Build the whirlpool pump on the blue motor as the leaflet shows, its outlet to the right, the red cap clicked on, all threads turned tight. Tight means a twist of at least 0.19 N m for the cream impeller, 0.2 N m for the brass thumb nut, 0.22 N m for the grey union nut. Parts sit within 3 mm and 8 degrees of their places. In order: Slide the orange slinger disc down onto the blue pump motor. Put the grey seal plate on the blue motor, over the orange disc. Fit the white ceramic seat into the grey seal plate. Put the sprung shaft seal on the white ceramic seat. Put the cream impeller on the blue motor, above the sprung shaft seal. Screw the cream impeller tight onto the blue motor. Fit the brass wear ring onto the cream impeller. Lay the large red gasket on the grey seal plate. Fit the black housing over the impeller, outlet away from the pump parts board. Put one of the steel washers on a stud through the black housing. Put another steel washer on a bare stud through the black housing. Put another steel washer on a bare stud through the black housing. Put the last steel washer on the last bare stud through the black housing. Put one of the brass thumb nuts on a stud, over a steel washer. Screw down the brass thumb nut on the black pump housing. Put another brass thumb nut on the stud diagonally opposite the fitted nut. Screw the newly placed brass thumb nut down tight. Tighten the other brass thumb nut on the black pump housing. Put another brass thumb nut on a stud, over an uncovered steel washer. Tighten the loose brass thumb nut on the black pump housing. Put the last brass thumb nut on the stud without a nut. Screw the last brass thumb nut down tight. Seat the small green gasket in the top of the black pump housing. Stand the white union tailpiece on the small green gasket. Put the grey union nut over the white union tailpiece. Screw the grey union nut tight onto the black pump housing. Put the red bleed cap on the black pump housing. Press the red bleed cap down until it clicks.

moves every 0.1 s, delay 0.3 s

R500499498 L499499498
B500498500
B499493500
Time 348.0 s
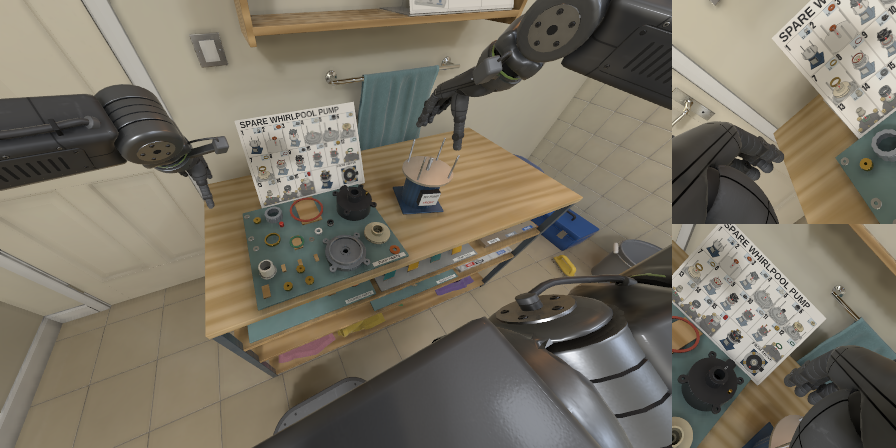C549 R549552357500600500458500591081t513490603i518589604m503590605r489590602l476588586e613525286 L433576344500600500541500409081t513510603i518411604m503410605r489410602l476412586e396522263 E475549

B498485500
R502500499 L502499500 B498477500
L504499500 B497469500
B496462500
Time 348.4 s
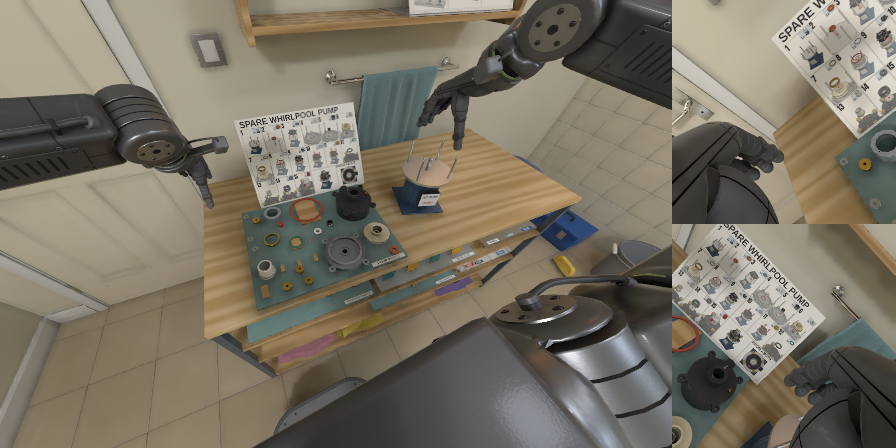C549 R549552357500600500458500591081t513490603i518589604m503590605r489590602l476588586e613525286 L433576344500600500541500409081t513510603i518411604m503410605r489410602l476412586e396522263 E475549

B495456500
B495450500
B494445500
B494441501
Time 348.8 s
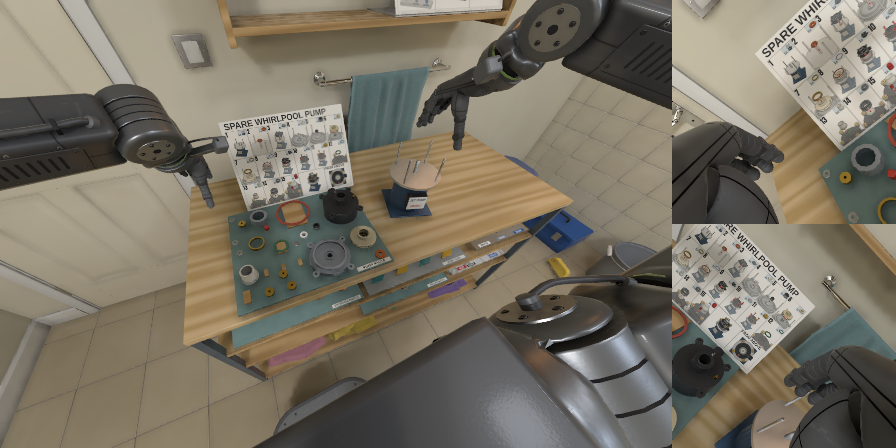C549 R549552357500600500458500591081t513490603i518589604m503590605r489590602l476588586e611525285 L433576344500600500541500409081t513510603i518411604m503410605r489410602l476412586e395522262 E475549

B494437501
B493434500
B493433500
B493433500
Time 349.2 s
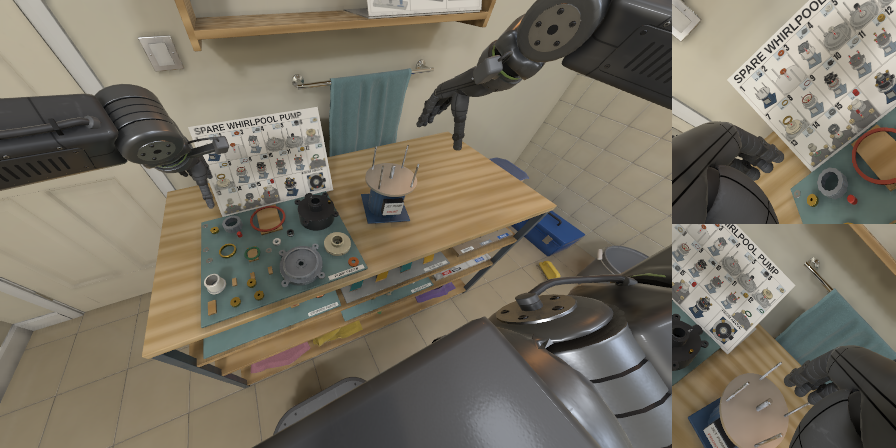C549 R549552357500600500458500591081t513490603i518589604m503590605r489590602l476588586e610525285 L433576344500600500541500409081t513510603i518411604m503410605r489410602l476412586e393522262 E475549

B493433500
B493434500
B493436500
B494439500
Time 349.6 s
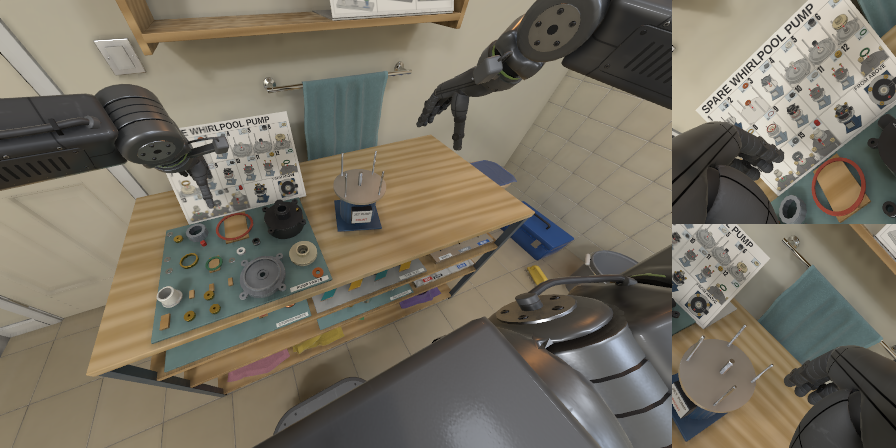C549 R549552357500600500458500591081t513490603i518589604m503590605r489590602l476588586e609525285 L433576344500600500541500409081t513510603i518411604m503410605r489410602l476412586e393522262 E475549

B494443501
B495448501
B495454500
B496460500
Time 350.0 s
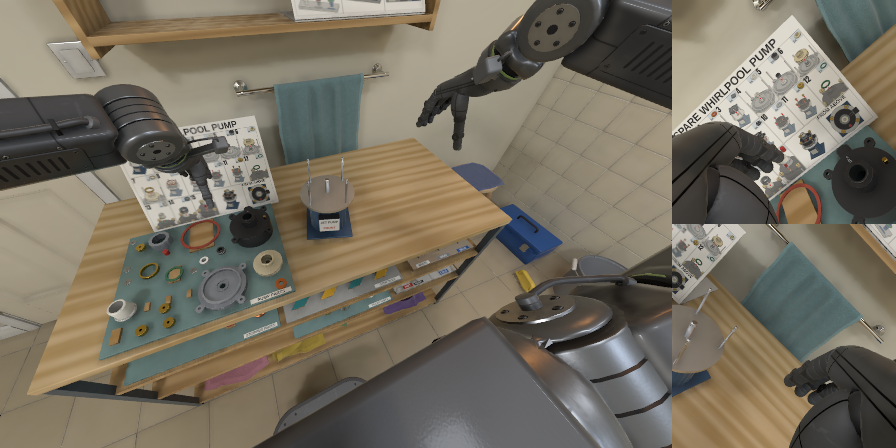C549 R549552357500600500458500591081t513490603i518589604m503590605r489590602l476588586e610525285 L433576344500600500541500409081t513510603i518411604m503410605r489410602l476412586e393522262 E475549

B496467500
B497474500
B498482500
B499490500
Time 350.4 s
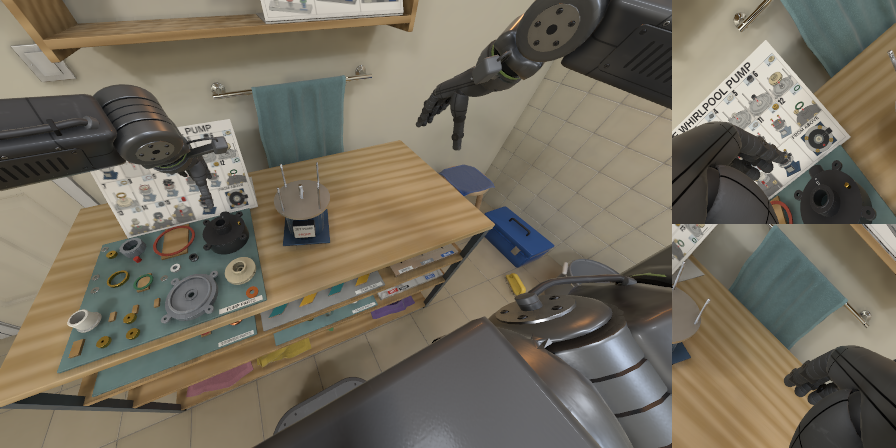C549 R549552357500600500458500591081t513490603i518589604m503590605r489590602l476588586e611525285 L433576344500600500541500409081t513510603i518411604m503410605r489410602l476412586e394522262 E475549

hold
hold
hold
hold
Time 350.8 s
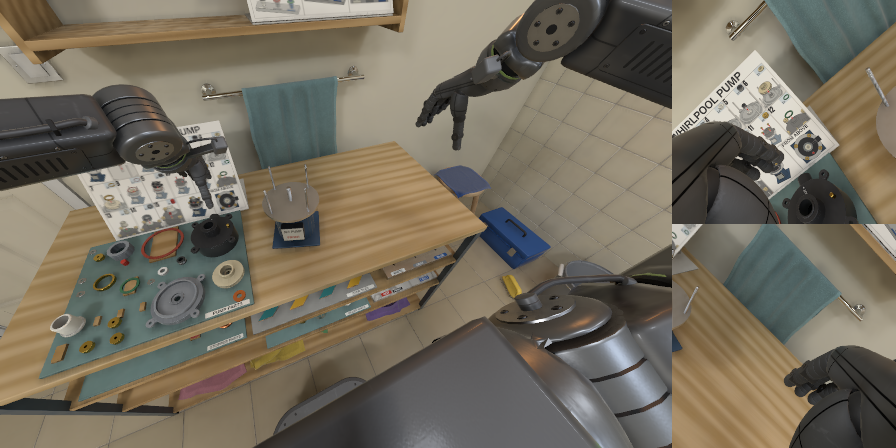C549 R549552357500600500458500591081t513490603i518589604m503590605r489590602l476588586e612525286 L432576344500600500541500409081t513510603i518411604m503410605r489410602l476412586e395522262 E475549

hold
hold
hold
hold
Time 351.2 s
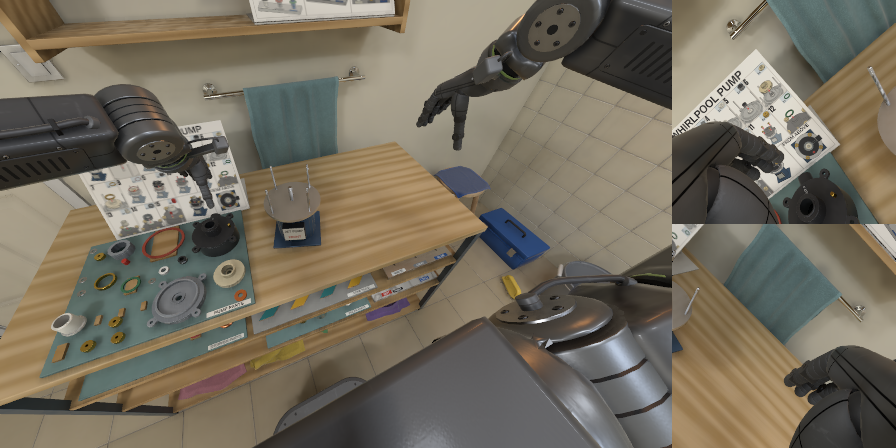C549 R549552357500600500458500591081t513490603i518589604m503590605r489590602l476588586e613525286 L433576344500600500541500409081t513510603i518411604m503410605r489410602l476412586e396522263 E475549

E501500
E516497
E544493
E579487
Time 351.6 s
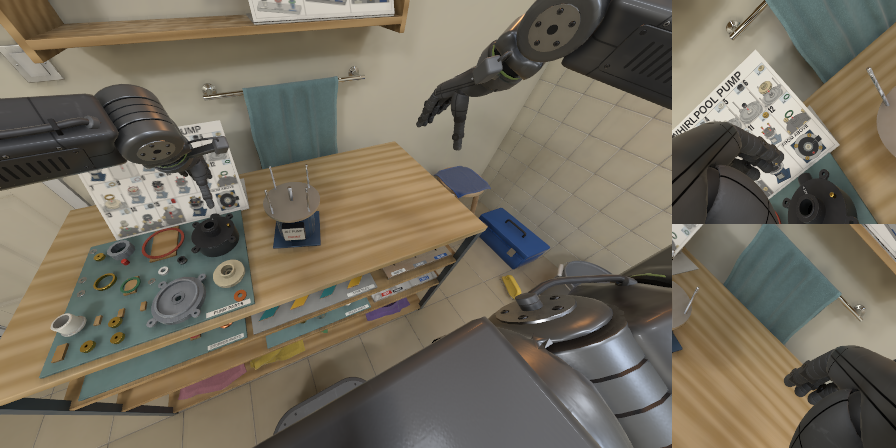C549 R549552357500600500458500591081t513490603i518589604m503590605r489590602l476588586e613525286 L433576344500600500541500409081t513510603i518411604m503410605r489410602l476412586e396522263 E475549

E608482
E623479
E621480
E600484
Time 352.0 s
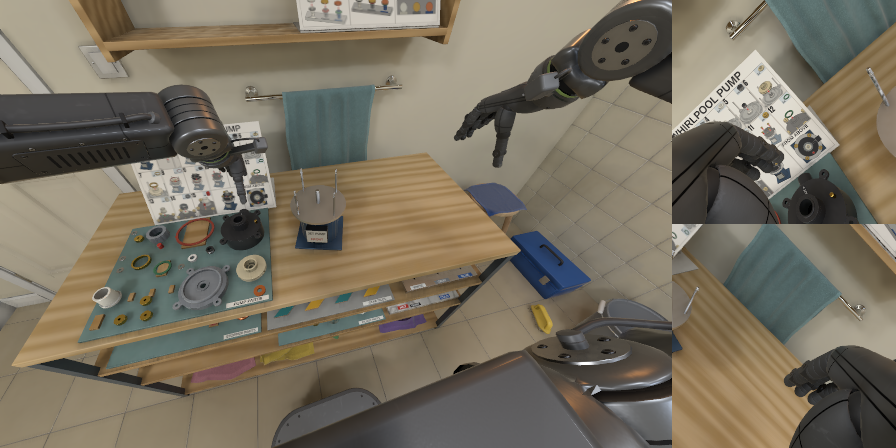C547 R571553345500600500476500597081t513490603i518589604m503590605r489590602l476588586e621526263 L455577355500600500524500403081t513510603i518411604m503410605r489410602l476412586e403522282 E486547

E565489
hold
hold
hold
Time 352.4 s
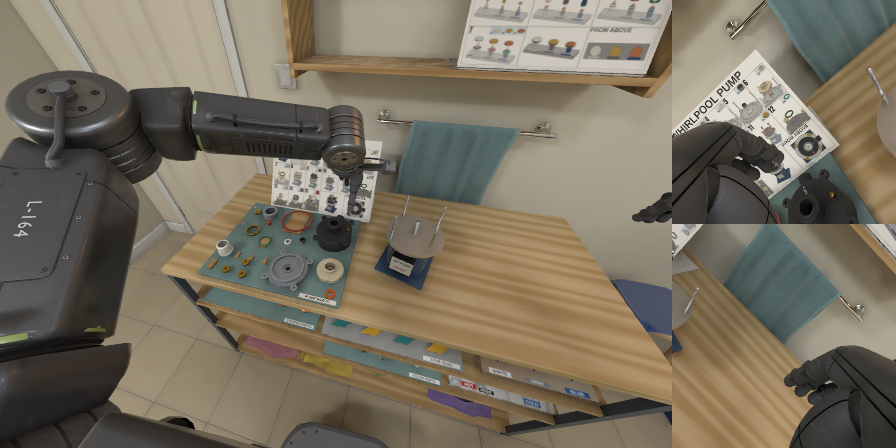C543 R614554299500600500523500597081t513490603i518589604m503590605r489590602l476588586e621527203 L515578361500600500476500403081t513510603i518411604m503410605r489410602l476412586e436524319 E514543

hold
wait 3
Lr500501500
Li501500500r500515501l500505502
Li502500500m501500500r500540492l502528506
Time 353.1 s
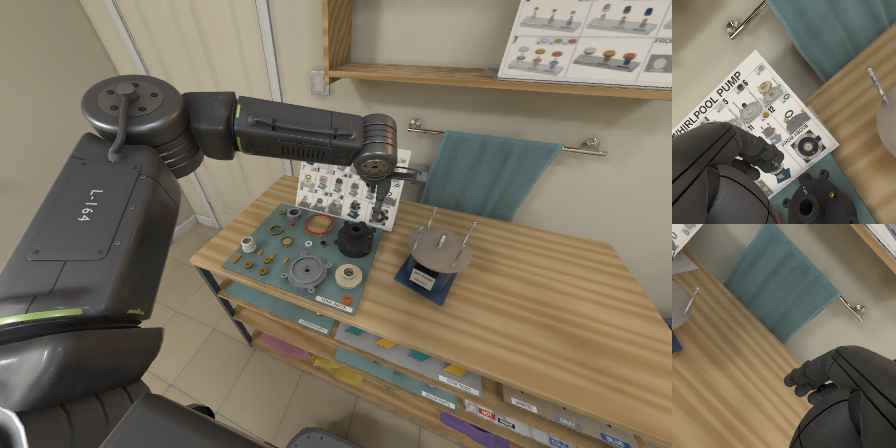C542 R619554290500600500531500595081t513490603i518589604m503590605r489590602l476588586e618527194 L525578359500600500469500405081t513510603i518411604m503410605r489410602l476412586e443524324 E518542

Lm502500500r502554468l506550491
Lr502540454l506549467
Lr502518465l502528461
Ll501506472
Ll500499490
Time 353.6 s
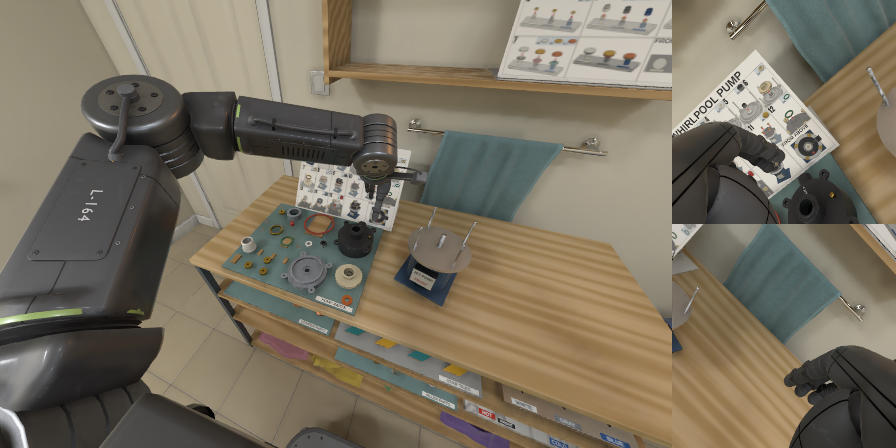C542 R619554290500600500531500595081t513490603i518589604m503590605r489590602l476588586e618527194 L525578359500600500469500405081t513510603i519411604m504410605r490449594l479439591e443524324 E518542

L498500499t500498501i500505501m500502500r500500496l501500496
L495507494500503500500t500493501i500510501m500508500
L490516488500507500500t500489501i500514501m500512500
L484529480500511500500t500488501i500512500m500512500
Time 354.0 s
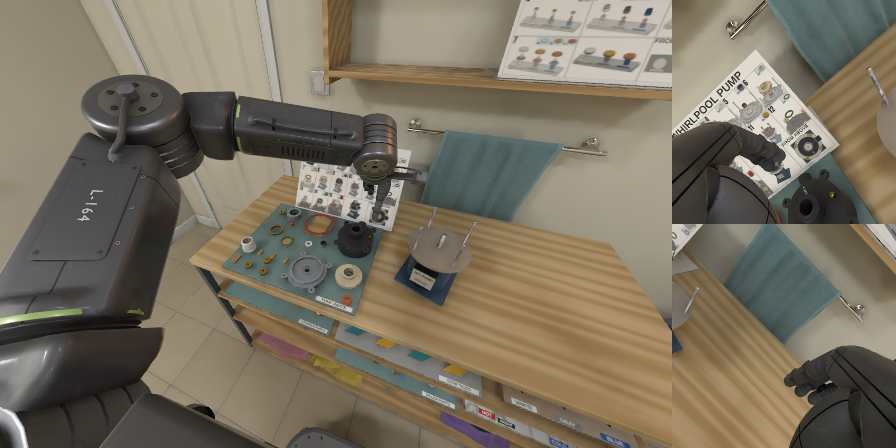C542 R619554290500600500531500595081t513490603i518589604m503590605r489590602l476588586e618527194 L525578359500600500469500405081t513511603i520411604m505411605r492467560l482467552e443524324 E518542

L479540475500514500500t500488500i500511500m500512500
L476548471500516500500t500489500i500504500m500511500e470523502
L475551468500518499500t500495500i500505500m500505500e469524500
L475552467500518500500i501500500
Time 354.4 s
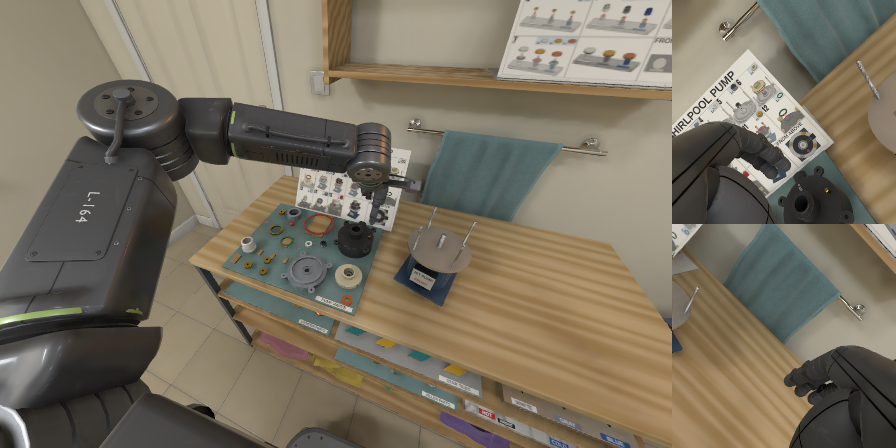C542 R619554290500600500531500595081t513490603i518589604m503590605r489590602l476588586e618527194 L523582356500600500464500407065t513500605i520425606m505421605r492467556l482467550e440526324 E518542

L476551468499518500500t500491499i500506499m500503499r500500499
L478548471499516500500t500499500i500501500m500502500
L481544475499514500500t500494500i500504500m500504500
L486538482t500502500i500499500m500500501
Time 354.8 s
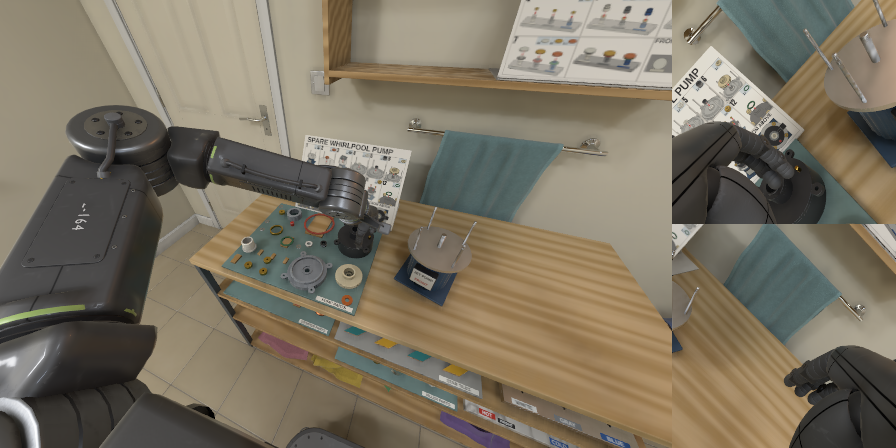C542 R619554290500600500531500595081t513490603i518589604m503590605r489590602l476588586e618527194 L516597348500600501448501415049t513492605i520431605m505430605r492467556l482467550e431533324 E518542

L491532489500506500500e494518501
L496522495m500499500e499511502
L498513498
hold
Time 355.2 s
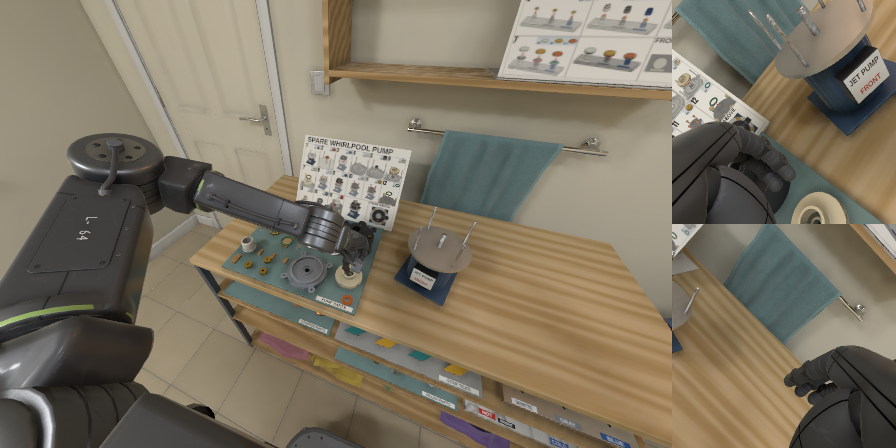C542 R619554290500600500531500595081t513490603i518589604m503590605r489590602l476588586e618527194 L510611340500600500435500424041t513487605i520434605m505433605r492467555l482467550e424541324 E518542

hold
hold
L499499499
hold
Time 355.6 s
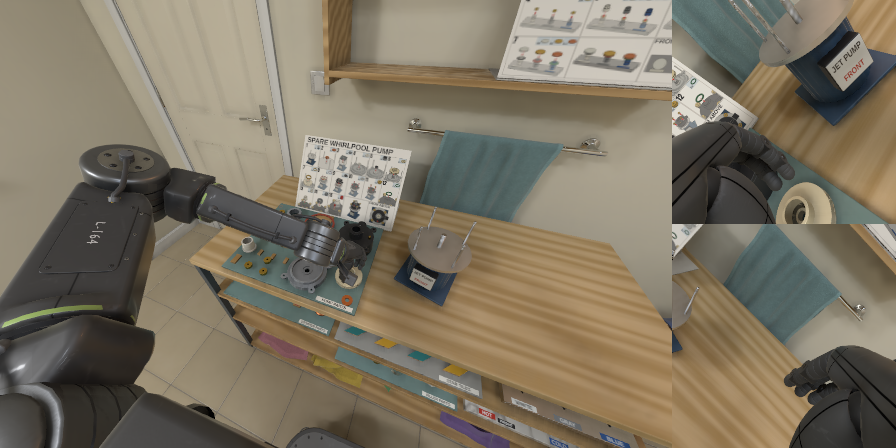C542 R619555290500600500531500595081t513490603i518589604m503590605r489590602l476588586e618527194 L510617339500600500434500425044t513489604i520433605m505432605r492467555l482467550e424544325 E518542

hold
L499499499
L498498499
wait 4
Li500499500
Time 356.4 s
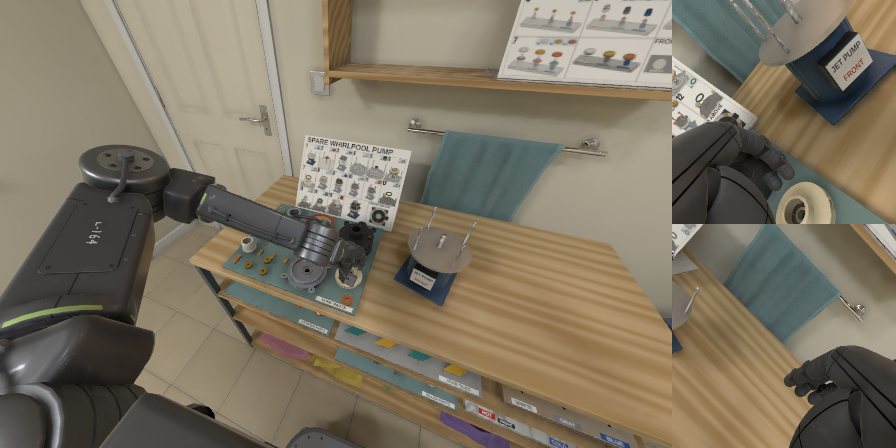C542 R619555290500600500531500595081t513490603i518589604m503590605r489590602l476588586e618527194 L509617339500600500434500425044t513489604i520433605m505432605r492467555l482467550e424544324 E518542

Lt500504501i499494501m499509496
Lt500512501i496486501m499522485
Lt500518500i495484500m500529469
Lt500517498i495484498m501522466
Li496491498m501510473
hold
Lm500500494
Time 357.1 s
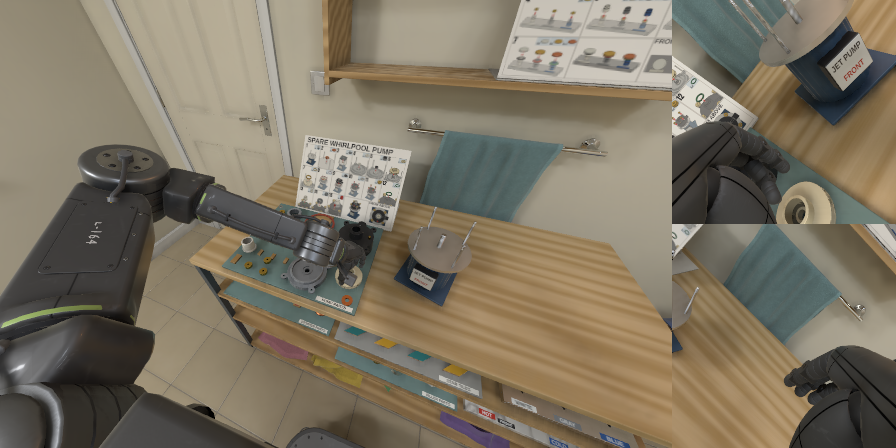C542 R619555290500600500531500595081t513490603i518589604m503590605r489590602l476588586e618527194 L509617339500600500434500425051t513500605i517420606m504453591r492467555l482467550e423544324 E518542

hold
hold
hold
L498513498t500493501i500503501
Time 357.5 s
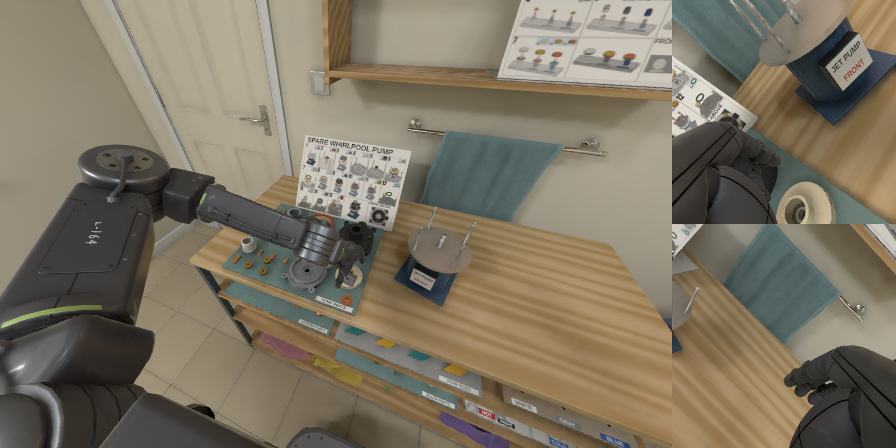C542 R619555290500600500531500595081t513490603i518589604m503590605r489590602l476588586e618527194 L509617339500600500434500425060t513510603i513412604m505463563r492467555l482467550e423544324 E518542

L497526498500500499500t500490498i500508499
L496540497t500486493i500512493
L496547498t500487487i500512489e506530504
L496545498t500489488i500510487
L497539498t500496499i500503500m500500499
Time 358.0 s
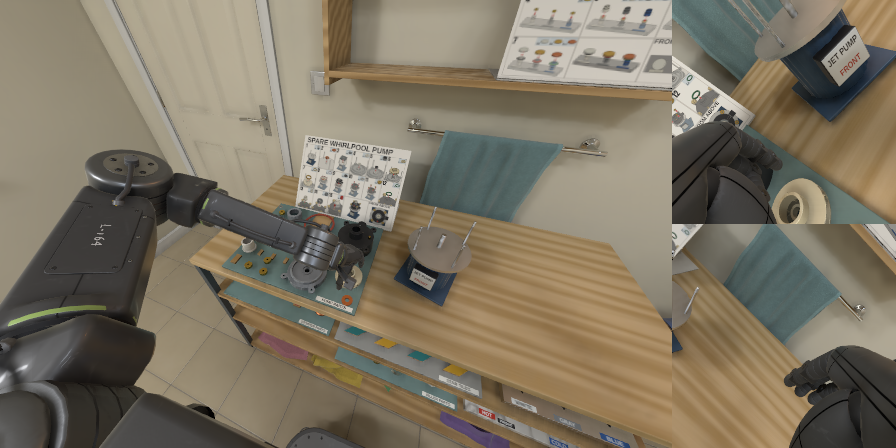C542 R619555290500600500531500595081t513490603i518589604m503590605r489590602l476588586e618527194 L509621338500600500434500425049t513502603i513419605m505463563r492467555l482467550e424546325 E518542

L498526498t500489498i501512497m500500497r500499498l500499499
Lt500499498i500502497m500501500r500499500l500500501
Lt500492496i501508496m500501499r500500499l500500499
Lt501485494i502514492m500500498r500500498l500500498
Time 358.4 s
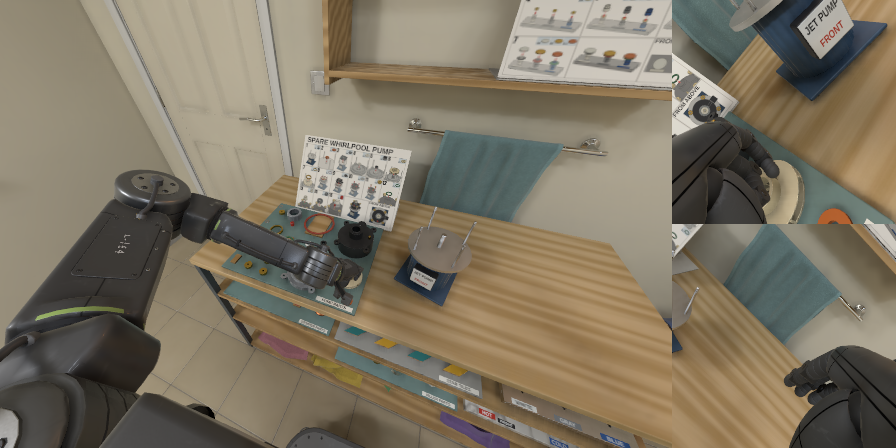C542 R619554290500600500531500595081t513490603i518589604m503590605r489590602l476588586e618527194 L508635338500600500434500425032t513491594i513430596m505463562r492467555l482467550e425555326 E518542

Lt500503499i500497499m500500501r500500501l501500500
Lt500507500i499493500l500500501
Lm500500502r500500502
hold
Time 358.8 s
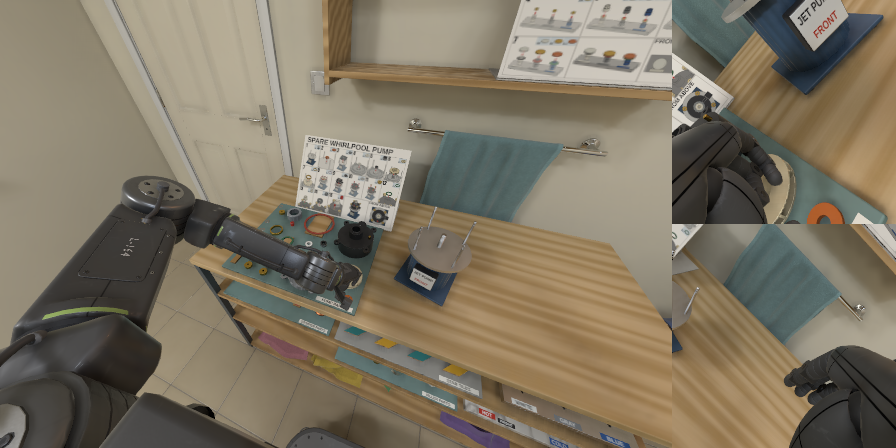C542 R619554290500600500531500595081t513490603i518589604m503590605r489590602l476588586e618527194 L508637338501600500434500425012t513478589i515444589m505463560r492466553l482467548e425557326 E518542

L499503500
L500511500
L500519500
L500524500
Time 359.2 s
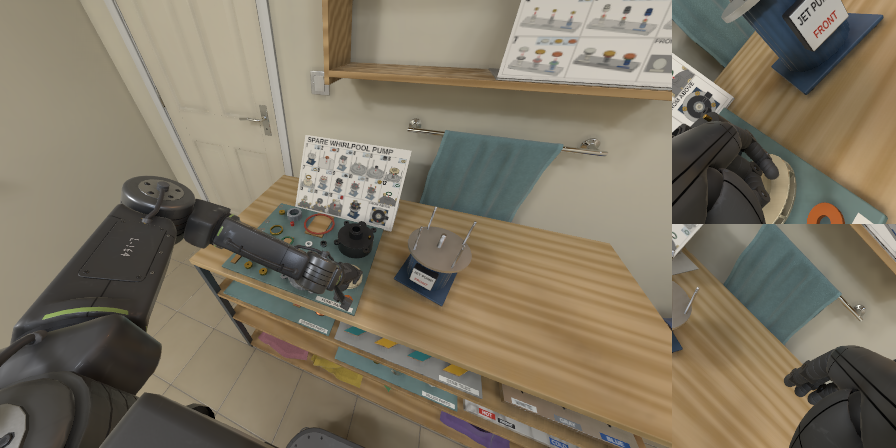C542 R619554290500600500531500595081t513490603i518589604m503590605r489590602l476588586e618527194 L508637338500600500434500425028t513489590i513433591m505464562r492466555l482467550e425557326 E518542

L499524500
L499520500
L499515500500500500500e506507501
Le505503501
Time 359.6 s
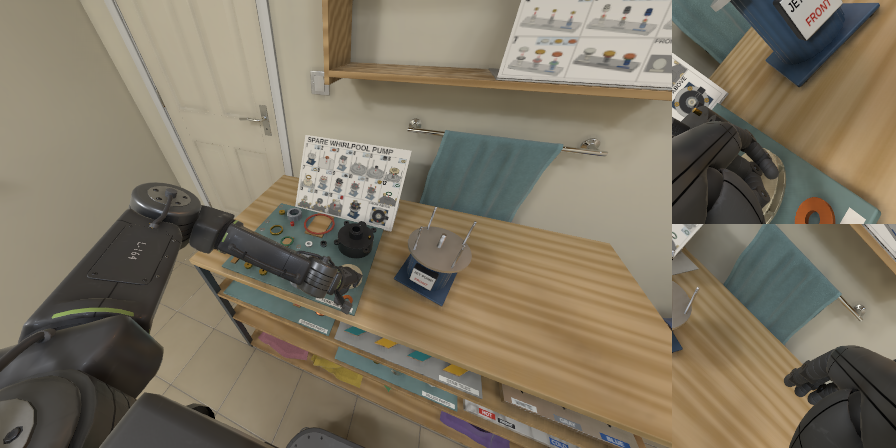C542 R619554290500600500531500595081t513490603i518589604m503590605r489590602l476588586e618527194 L508643338500600500434500425028t513489590i513433591m505464562r492466555l482467550e426561326 E518542

hold
L499501499
hold
hold
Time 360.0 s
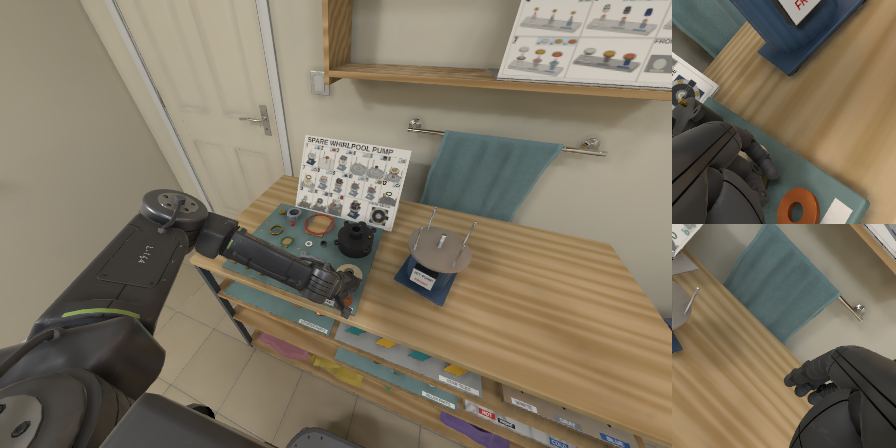C542 R619554290500600500531500595081t513490603i518589604m503590605r489590602l476588586e618527194 L508647338500600500434500425028t513489590i513433591m505464562r492466555l482467550e428564326 E518542

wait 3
L499501500
hold
L499502500
hold
L499502499
hold
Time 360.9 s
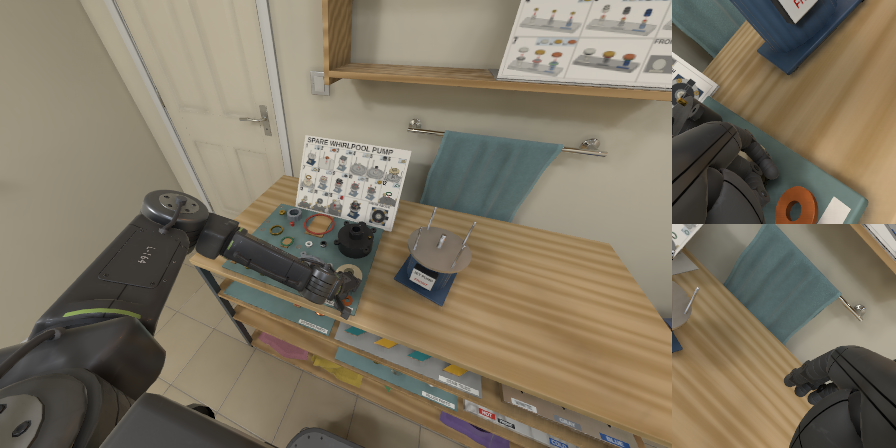C542 R619555290500600500531500595081t513490603i518589604m503590605r489590602l476588586e618528194 L508648338500600500434500425028t513489590i513433591m505464562r492466555l482467550e428564326 E518542

L499502499
L499502499
L499500500
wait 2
L499500499
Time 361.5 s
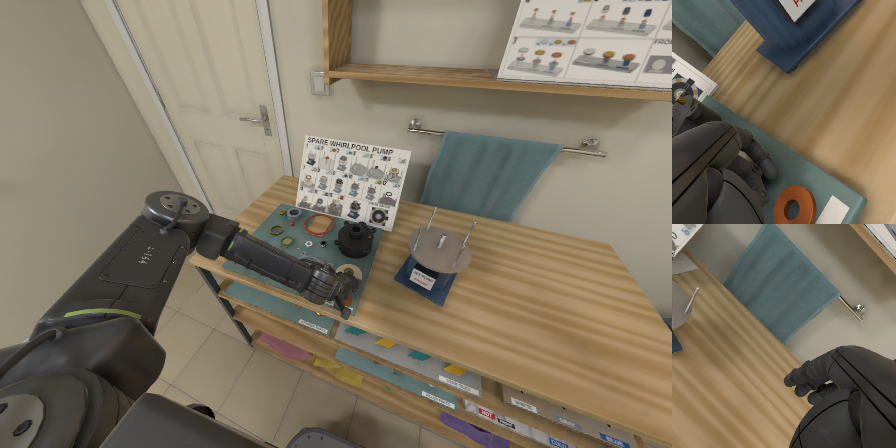C542 R619555290500600500531500595081t513490603i518589604m503590605r489590602l476588586e618528195 L508648338500600500434500425028t513489590i513433591m505464562r492466555l482467550e428565326 E518542

Lt499500500
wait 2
Li500505500
hold
Lt501500500
Li501505500
Li501505500
hold
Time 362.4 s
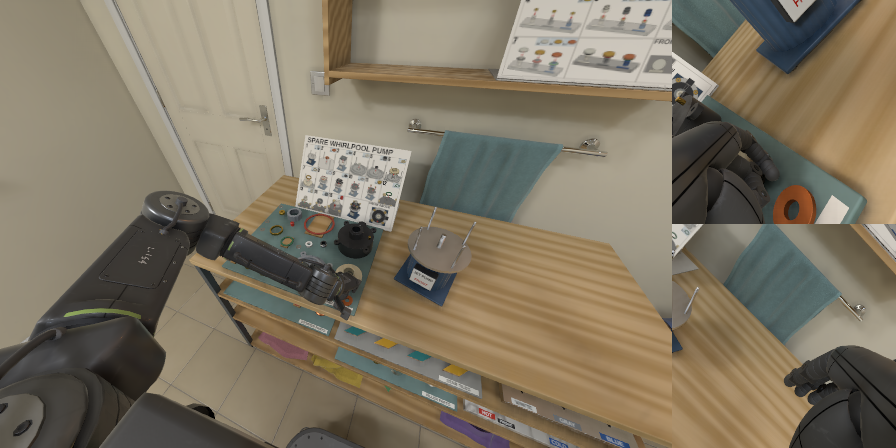C542 R619555290500600500531500595081t513490603i518589604m503590605r489590602l476588586e618528194 L508648338500600500434500425027t512489590i513436591m505464562r492466555l482467550e428565326 E518542

L500501499i500505500
Li500504500
Li500505500
L499500500i500505500
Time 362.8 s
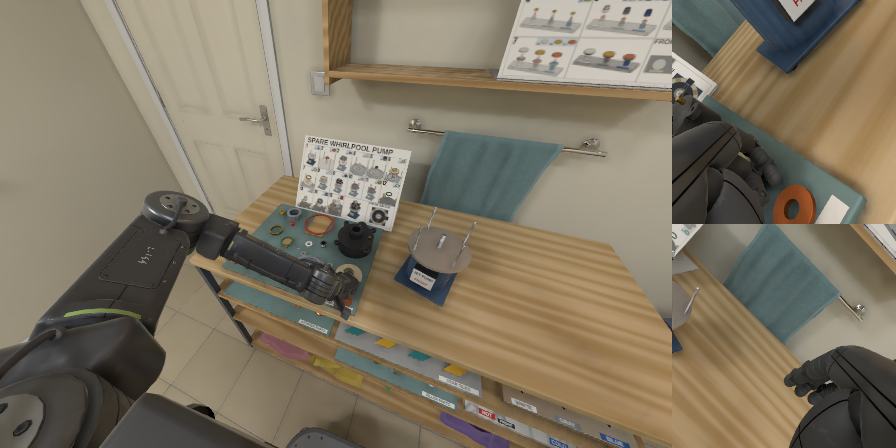C542 R619555290500600500531500595081t513490603i518589604m503590605r489590602l476588586e618528194 L508648338500600500434500425024t513489590i514441591m505464562r492466555l482467550e428565326 E518542

hold
Li500505500
Li501505500
Li500501500
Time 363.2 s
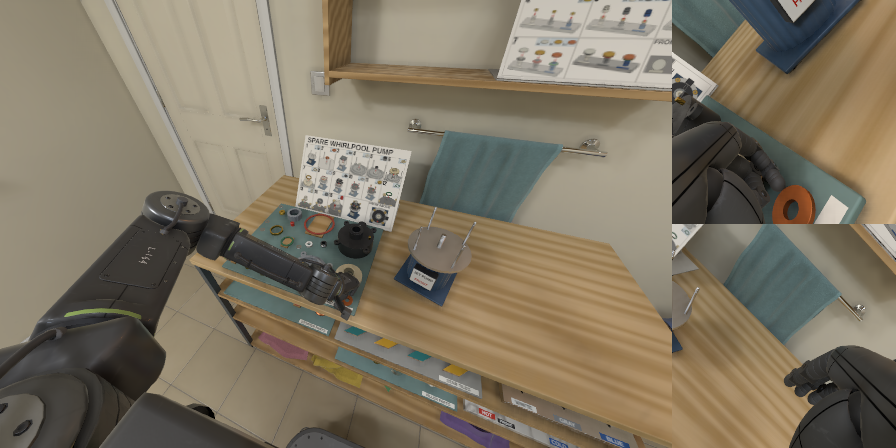C542 R619555290500600500531500595081t513490603i518589604m503590605r489590602l476588586e618528194 L508648338500600500433500425021t513489590i515446591m505464562r492466555l482467550e428565326 E518542

Lt500497500i500501499m500500499
Lt500495499i500502498m500500497r500500497l501500498
hold
Lt500496499i501504498m500500497
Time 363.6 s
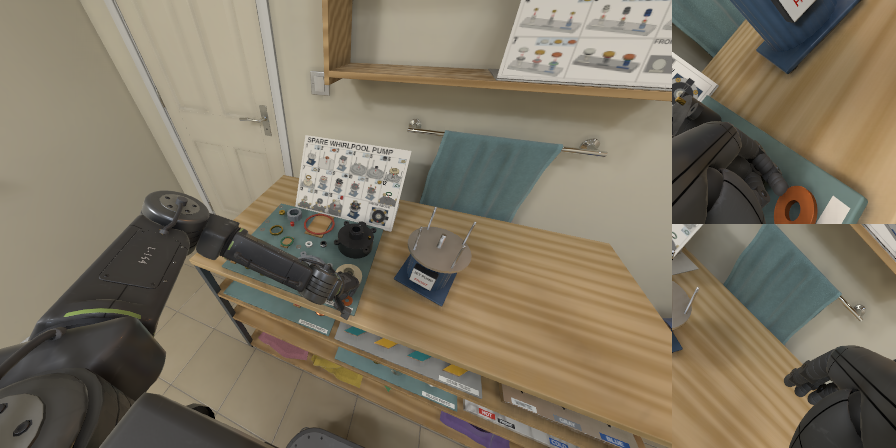C542 R619555290500600500531500595081t513490603i518589604m503590605r489590602l476588586e618528194 L508648338500600500434500425020t513489590i515450592m505464562r492466555l482467550e428565326 E518542

L500501499t500497500i501505498m500500497r500500498l500500498
Lr500500498
Lm500500497r500500498l500500498
L499500500
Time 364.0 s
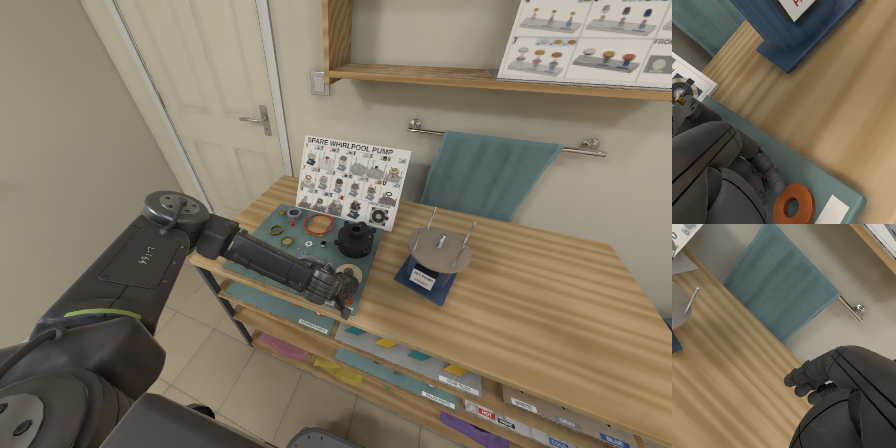C542 R619555290500600500531500595081t513490603i518589604m503590605r489590602l476588586e618528194 L508648338500600500434500425017t513486590i515449591m505463559r492466553l482467548e428565326 E518542

Lm500500498r500499498l501499498
hold
hold
L500491500
L502481501500500500500m500499499r500499499l499499499
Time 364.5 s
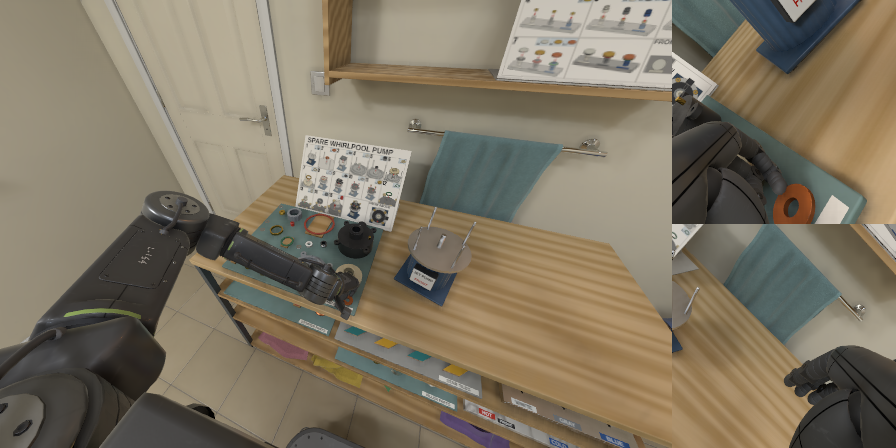C542 R619555290500600500531500595081t513490603i518589604m503590605r489590602l476588586e618528194 L508648338500600500434500425017t513485591i515449591m505463555r492466550l483466545e428565326 E518542

L507466504500501500500
L514453508500503500500e507465505
L521444512500505500500
L528439515500506500500
L532437517500507500500
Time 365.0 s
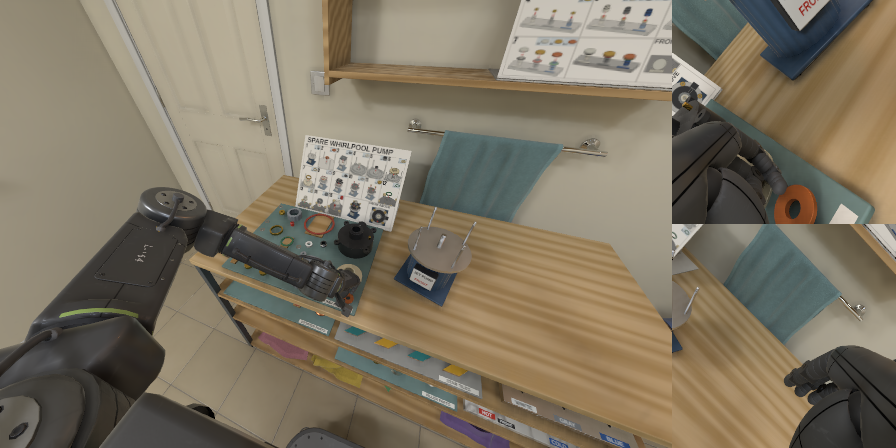C542 R619555290500600500531500595081t513490603i518589604m503590605r489590602l476588586e618527194 L509644339500600500433500425017t513485591i515449591m505463554r492465549l482465544e428562326 E518542

L536437518500508500500
L538438518500509500500e528455500
L541439518500509500500
L544440518500509500500
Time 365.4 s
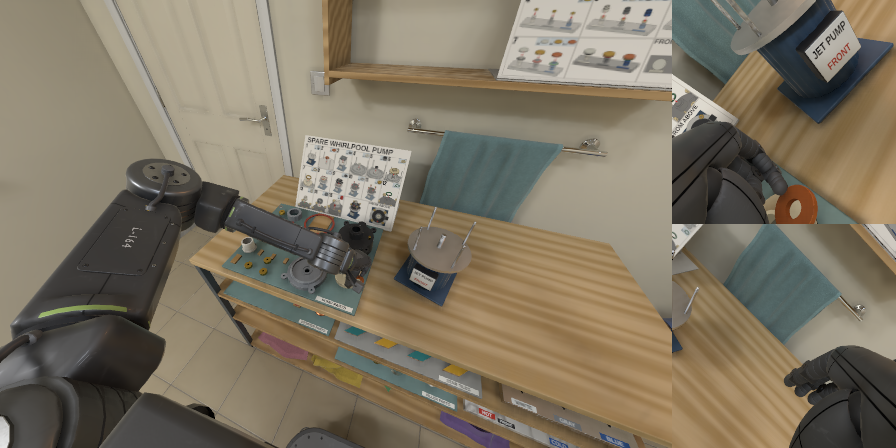C542 R619555290500600500531500595081t513490603i518589604m503590605r489590602l476588586e618528194 L517627343500600500429500429017t513485591i515449591m505462554r492465548l481465544e432549328 E518542

L547443517500509500500
L550446517500510499500
L553450516500510499500
L557455516501511499500
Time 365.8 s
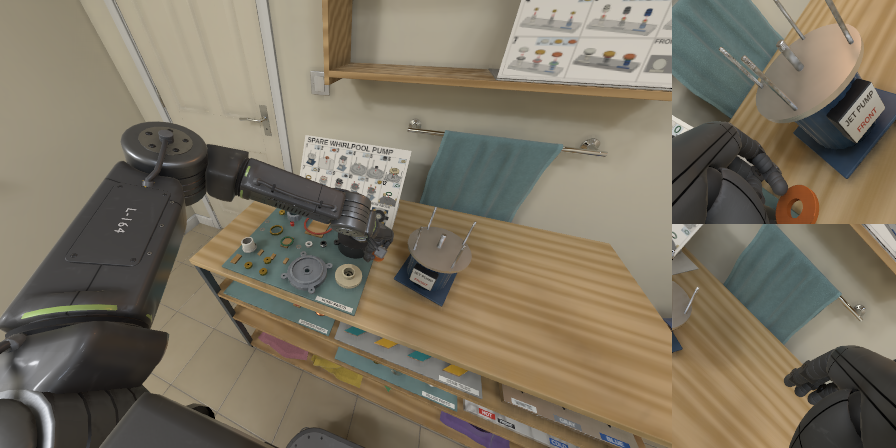C542 R619555290500600500531500595081t513490603i518589604m503590605r489590602l476588586e618528194 L529608349499600500423499436017t514485591i515450591m505462554r492465548l481465544e441536327 E518542

L560460515501511499500
L564468514501512499500e563510494
L565477512500512499500t499498498i500503499e569517490
L557493508500511499500e563521488
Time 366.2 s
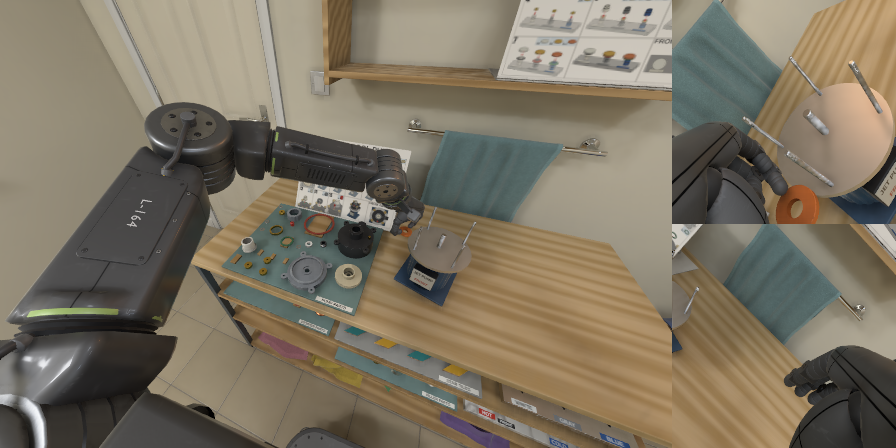C542 R619555290500600500531500595081t513490603i518589604m503590605r489590602l476588586e618527194 L545593354499600499417499444017t514485591i515450591m505462554r492465548l481465544e454532327 E518542

L545510505500508499500
L527523503501505499500
L513528501
L504523501
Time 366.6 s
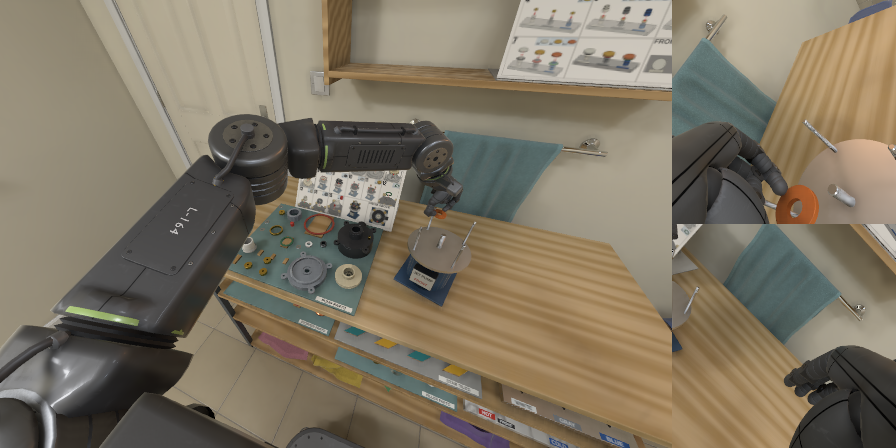C542 R619555290500600500531500595081t513490603i518589604m503590605r489590602l476588586e618528194 L565584359499600499410499456017t513485591i515449592m505462554r492465548l481465544e473536324 E518542

hold
hold
hold
L498500499
